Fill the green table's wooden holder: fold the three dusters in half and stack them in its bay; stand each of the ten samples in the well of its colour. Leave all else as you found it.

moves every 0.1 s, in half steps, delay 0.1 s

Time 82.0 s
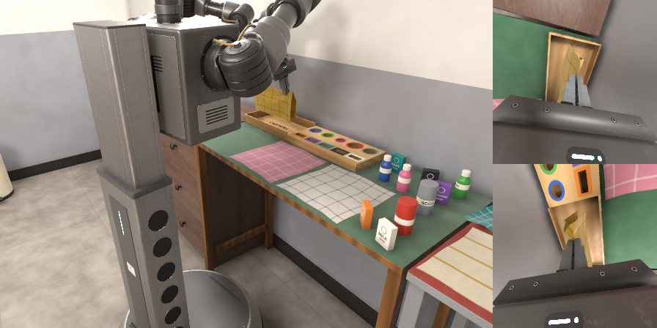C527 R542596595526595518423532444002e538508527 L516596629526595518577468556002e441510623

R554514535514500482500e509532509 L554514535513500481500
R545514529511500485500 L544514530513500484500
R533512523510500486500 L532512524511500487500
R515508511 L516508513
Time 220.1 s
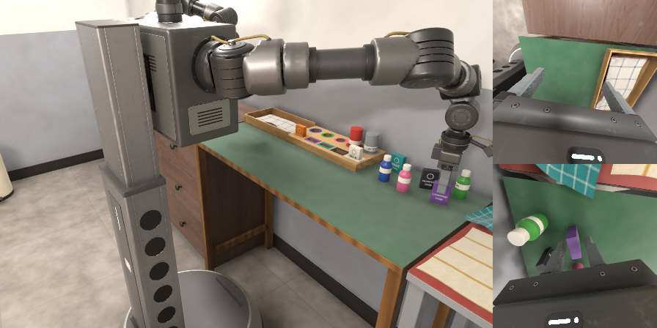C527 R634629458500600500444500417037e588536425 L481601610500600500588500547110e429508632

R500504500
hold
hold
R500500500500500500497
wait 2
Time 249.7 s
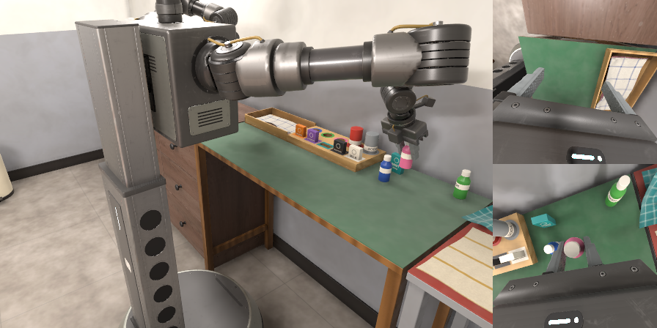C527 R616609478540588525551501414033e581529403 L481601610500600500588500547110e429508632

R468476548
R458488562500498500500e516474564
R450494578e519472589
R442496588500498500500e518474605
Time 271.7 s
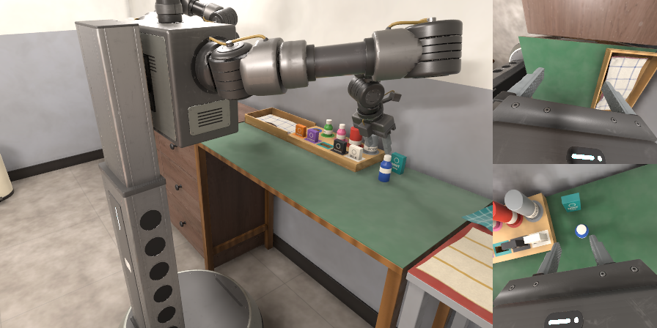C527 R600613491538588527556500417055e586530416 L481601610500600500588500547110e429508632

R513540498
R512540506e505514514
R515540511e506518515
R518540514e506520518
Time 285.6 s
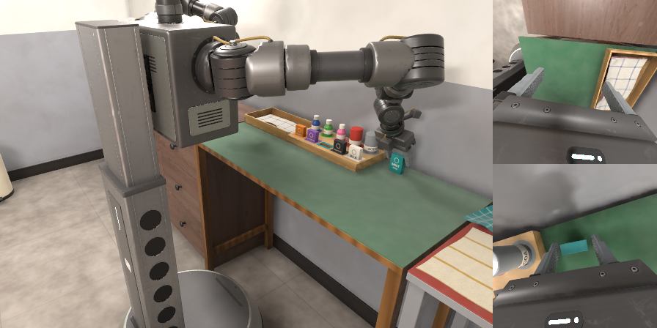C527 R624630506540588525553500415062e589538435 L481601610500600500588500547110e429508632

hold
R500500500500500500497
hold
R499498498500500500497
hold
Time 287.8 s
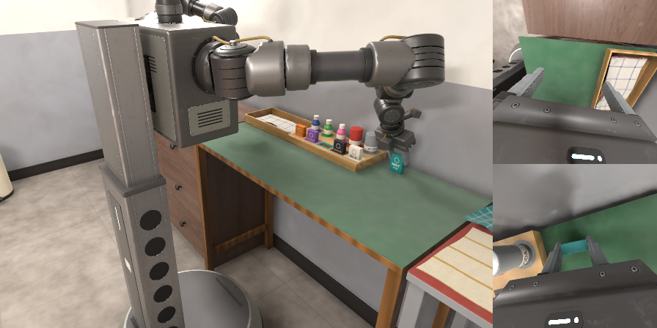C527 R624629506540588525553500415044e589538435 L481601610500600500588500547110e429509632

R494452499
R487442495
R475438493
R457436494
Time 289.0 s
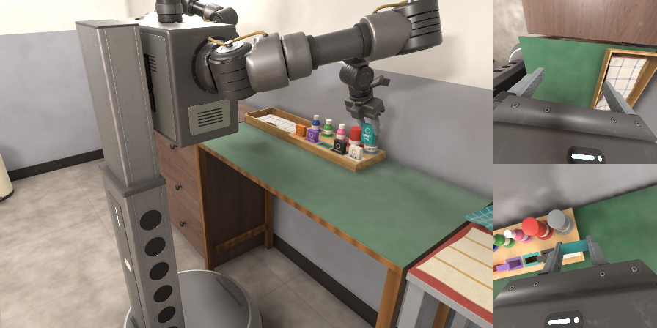C527 R598607517539588526556500417044e587521443 L481601610500600500588500547110e429508632

R422496587
R429498580
R436502572500498500500
R443508565e468498586
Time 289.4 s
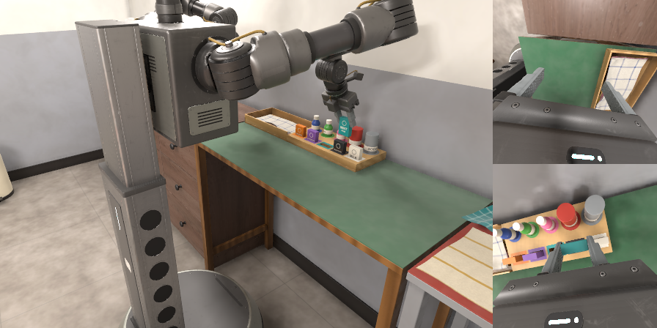C527 R583606533538588527558500418044e583519464 L481601610500600500588500547110e429508632

R448516562
R459522549
R471526535
R485528520
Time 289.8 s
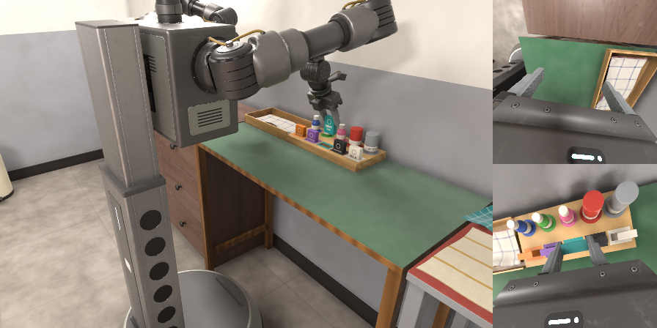C527 R574609544538588527558500419044e578520479 L481601610500600500588500547110e429508632

R494532509
R498534501
R499538498
R500534500
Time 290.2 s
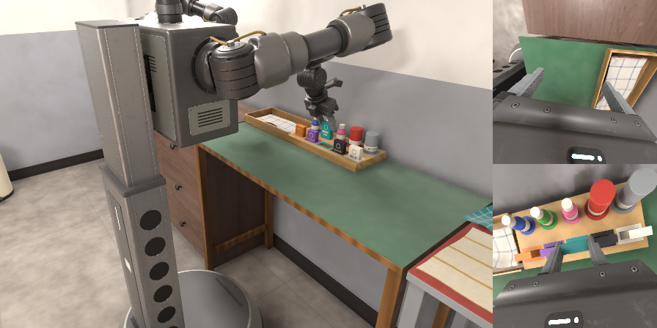C527 R573616546538588527558500419044e577525483 L481601610500600500588500547110e429508632

R500528500
hold
R499504498
hold
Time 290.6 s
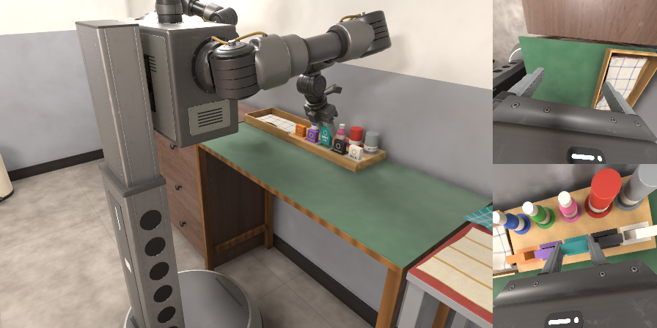C527 R573620546538588527558500419044e577529484 L481601610500600500588500547110e429508632

hold
R500500500
R500502500
R500504500
R500506500
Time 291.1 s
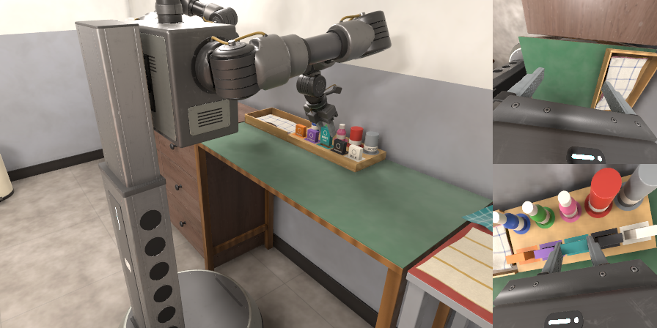C527 R573621546538588527558500419044e577530484 L481601610500600500588500547110e429508632

R500508500
R499510498
R499510498
R500510500
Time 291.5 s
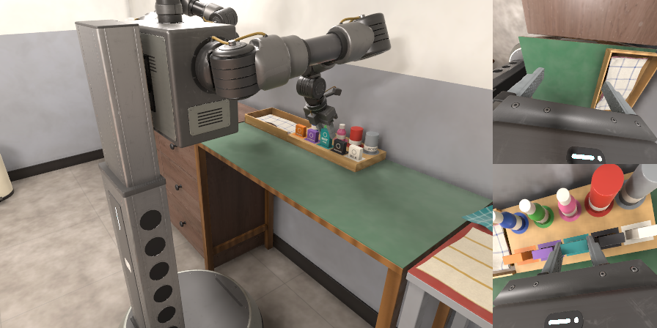C527 R573622546538588527558500419044e577531484 L481601610500600500588500547110e429508632

R500510500
R500510500
R500512500
R500512500
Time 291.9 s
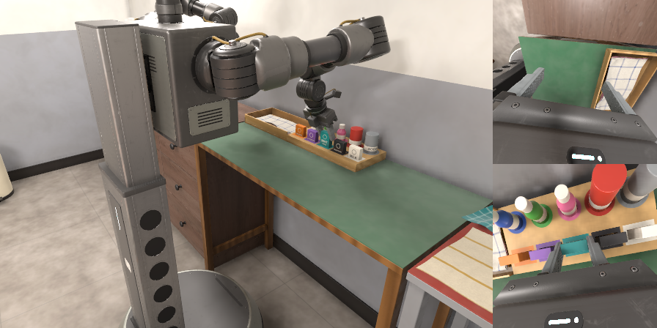C527 R573624546538588527558500419044e577532485 L481601610500600500588500547110e429508632

R500512500
R500510500
R499512498
R499512498
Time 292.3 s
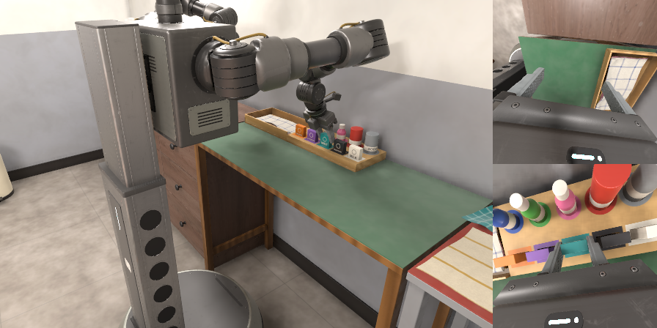C527 R573627546538588527558500419044e577534485 L481601610500600500588500547110e429508632

R500512500
R500500500
hold
hold
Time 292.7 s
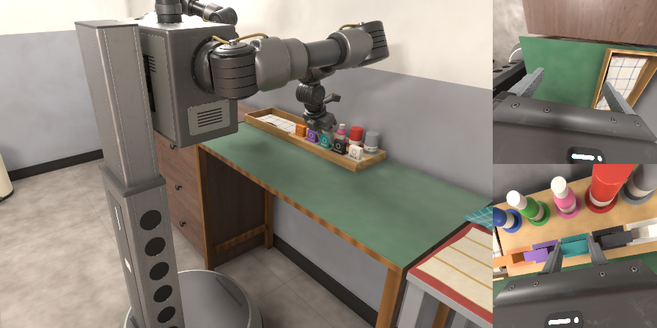C527 R573628546538588528559500419044e577535485 L481601610500600500588500547110e429508632

hold
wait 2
R500500500500500500507
hold
hold
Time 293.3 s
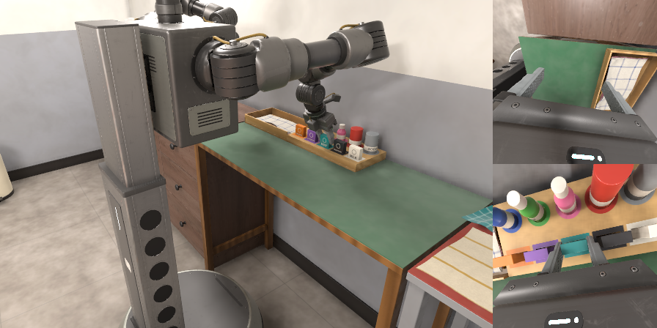C527 R573628546538588527558500419046e577535485 L481601610500600500588500547110e429508632

hold
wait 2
R498492497
R494484495
R489472491
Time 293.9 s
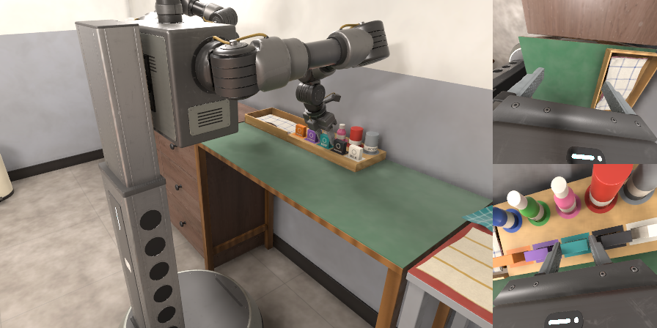C527 R572627546538588527558500419051e577535485 L481601610500600500588500547110e429508632

R482462488
R480452485
R477448485498500501540e490444503
R479444481498500501540e487440502
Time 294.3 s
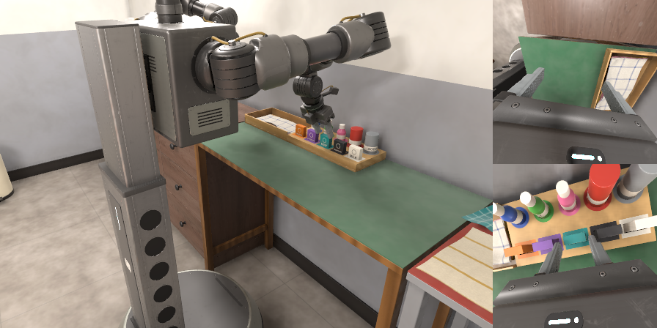C527 R569618543538588528559500419051e577527484 L481601610500600500588500547110e429508632

R478442479500500500540e483428500
R480436472500500500540e483420490
R484432467500500500540e485418479
R487426458
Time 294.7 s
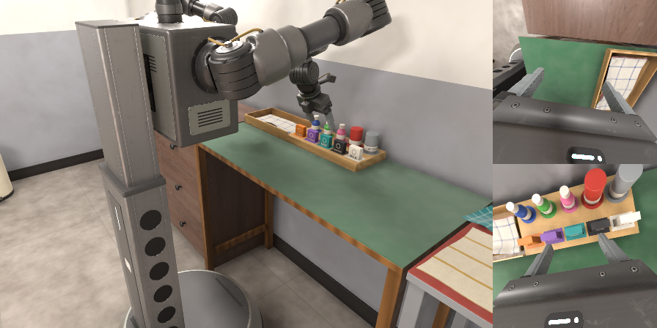C527 R565608539538588528559500419092e574516484 L481601610500600500588500547110e429508632

R489426454e489420457
R493434459e482420461
R494448467e482436468
R497472482
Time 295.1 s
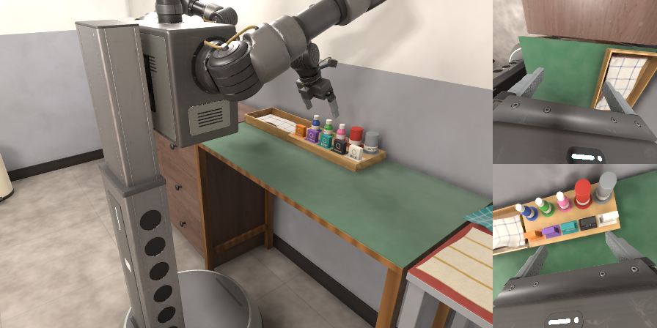C527 R563594531538588528559500419110e572501477 L481601610500600500588500547110e429508632

R498490494
hold
hold
hold
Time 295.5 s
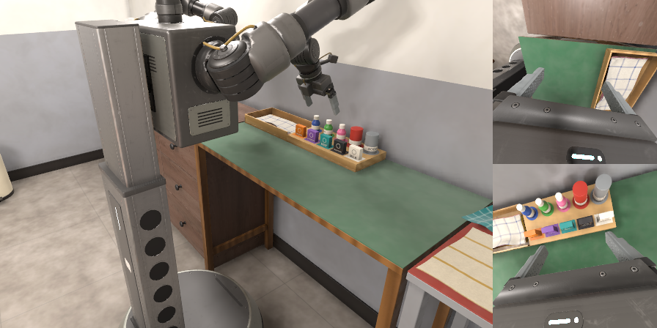C527 R563592530538588527559500419110e570497474 L481601610500600500588500547110e429508632

hold
hold
hold
hold
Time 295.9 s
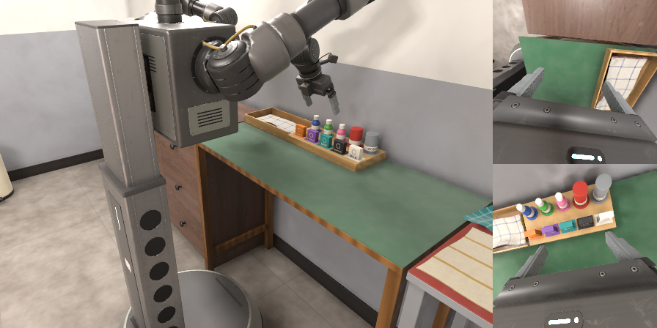C527 R563592530538588527559500419110e570497474 L481601610500600500588500547110e429508632

hold
hold
hold
hold
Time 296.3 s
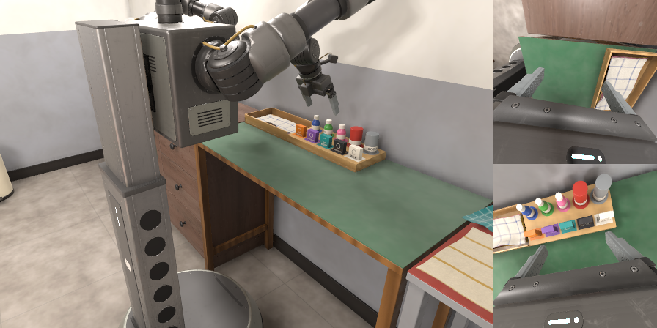C527 R563592530538588527559500419110e570497474 L481601610500600500588500547110e429508632

hold
hold
hold
hold
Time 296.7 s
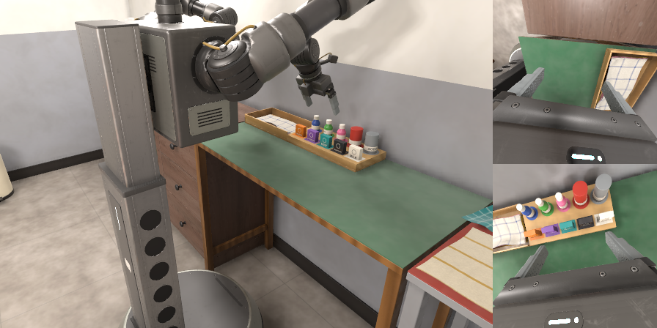C527 R563592530538588527559500419110e570497474 L481601610500600500588500547110e429508632

done
